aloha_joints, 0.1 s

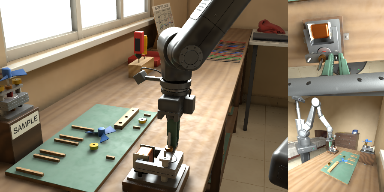R joints -50 36 108 0 37 30, 360 254 108, 0 0 -100, 34 -94 0, 11. Torso joints 491. Base. Camera -18 809 466, 61 -72 -35, -76 -65 0
[-0.870, 0.625, 1.877, -0.004, 0.638, 0.527, 0.10, 0.491, 0.000, 0.000, 0.000]

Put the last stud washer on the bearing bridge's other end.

[-0.871, 0.628, 1.876, -0.004, 0.635, 0.527, 0.23, 0.491, 0.000, 0.000, 0.000]
